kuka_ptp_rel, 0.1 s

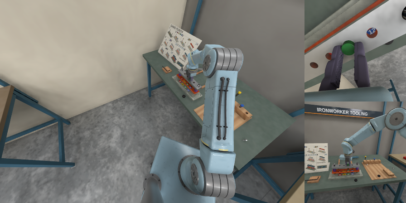R joints -17 50 -1 77 -30 60 -111, 671 132 117, 9 -19 -98, -87 -49 1, 19. Torso joints 582. Camera 5 210 700, 51 20 -84, 36 -93 0

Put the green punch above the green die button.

GRIP(33.5)
